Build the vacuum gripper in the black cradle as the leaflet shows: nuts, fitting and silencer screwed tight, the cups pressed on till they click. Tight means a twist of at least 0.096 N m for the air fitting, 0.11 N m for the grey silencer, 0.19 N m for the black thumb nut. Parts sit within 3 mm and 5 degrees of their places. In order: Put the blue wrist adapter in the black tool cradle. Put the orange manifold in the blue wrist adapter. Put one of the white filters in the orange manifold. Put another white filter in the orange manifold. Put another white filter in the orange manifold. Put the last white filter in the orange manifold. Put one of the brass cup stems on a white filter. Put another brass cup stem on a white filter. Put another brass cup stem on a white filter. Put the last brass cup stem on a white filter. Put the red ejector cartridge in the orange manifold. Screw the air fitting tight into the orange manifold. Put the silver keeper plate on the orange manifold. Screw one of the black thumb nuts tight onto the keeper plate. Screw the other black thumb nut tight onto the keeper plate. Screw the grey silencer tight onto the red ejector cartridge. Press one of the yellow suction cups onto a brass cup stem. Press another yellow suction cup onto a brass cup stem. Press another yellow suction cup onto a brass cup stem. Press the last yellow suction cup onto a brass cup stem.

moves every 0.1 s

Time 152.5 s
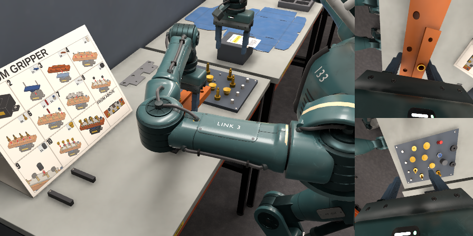C537 R540634520500600500411500546074e610591542 L501652461500600500412500547058e490605387

L500504500
L500504500
L501506500
L500498500
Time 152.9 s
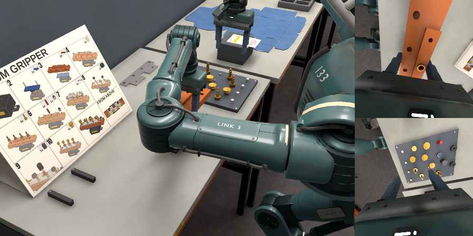C537 R540634520500600500411500546074e610591542 L502654461500600500412500547057e490606388

L500497500
hold
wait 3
L501499500
L501501500
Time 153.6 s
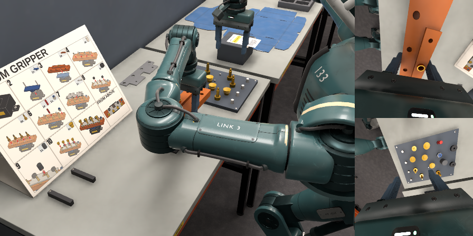C537 R540634520500600500411500546074e610591542 L501653461500600500411500547058e490606387

L500503500
L500503500
L500503500
L500503500
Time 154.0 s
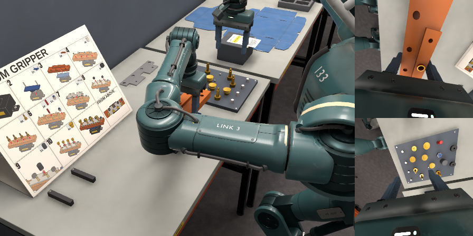C537 R540634520500600500411500546074e610591542 L501654461500600500412500547058e490607387

L500503500
L500503500
L500503500
L500503500
